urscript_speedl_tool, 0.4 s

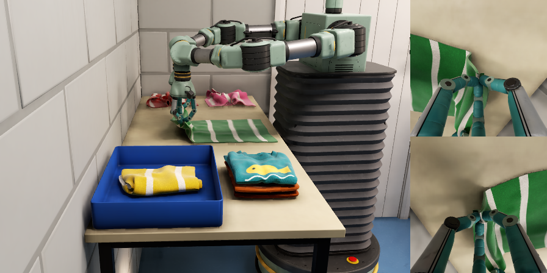R -101 426 1691, -2 100 -1, 77 1 -64, 6, tips 0 -5 146, 11 8 145, -11 9 144. L -80 426 1479, -1 100 0, -64 0 -77, 1, tips 0 10 143, 6 -5 141, -6 -4 142. Base. Camera 506, 0 31 95, 100 -1 0

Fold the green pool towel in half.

speedl(in_tool([0.050, 0.044, -0.060, -0.01, 0.05, 0.00]), a=5) # right
rq_move(188) # right
set_thumb([0.000, 0.000, 0.000]) # right
set_index([0.000, 0.000, 0.000]) # right
set_middle([0.000, 0.000, 0.000]) # right
speedl(in_tool([0.046, -0.052, -0.057, 0.01, 0.02, 0.00]), a=5) # left
rq_move(206) # left
set_thumb([0.000, 0.000, 0.000]) # left
set_index([0.000, 0.000, 0.000]) # left
set_middle([0.000, 0.000, 0.000]) # left
set_base([0.000, 0.000, 0.000])
